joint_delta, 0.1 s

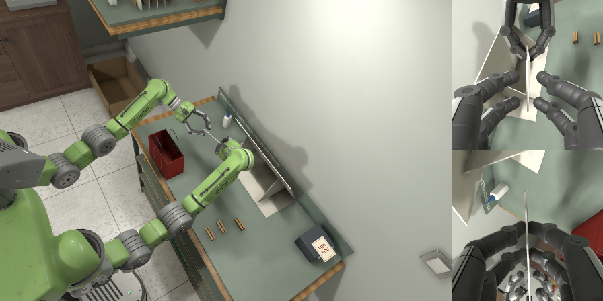R joints 4 46 33 42 76 -114 -147, 757 -89 1078, 41 60 -69, -85 -3 -52, 0, tips 19 -7 146, 18 6 146, -18 7 146, -18 -6 146. L joints 2 39 52 23 88 -104 26, 733 16 1112, 32 -80 -50, -85 -1 -53, 19, tips 19 18 147, 18 -17 147, -18 -17 147, -18 16 147. Torso joints 651. Base. Camera 123 -514 2108, 49 32 -81, 70 -70 15

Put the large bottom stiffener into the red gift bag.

Rt500511494i500485492m500485493r500515492 L497498498502496506498490t500494500i500505500m500505500r500494500 B500500500
